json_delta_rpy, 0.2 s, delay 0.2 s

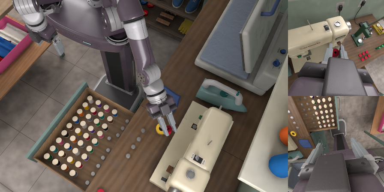R 286 10 1297, 0 0 -100, 0 -100 0, 94. L 364 575 1236, 45 62 -64, 81 -58 0, 23. Camera 647 612 2099, -38 -19 -91, -46 89 0

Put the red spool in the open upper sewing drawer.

{"left": {"position": {"x": 8.7, "y": -33.3, "z": -33.3}, "rotation": {"roll": -0.3, "pitch": 0.0, "yaw": -2.4}, "grip": 0.14}}
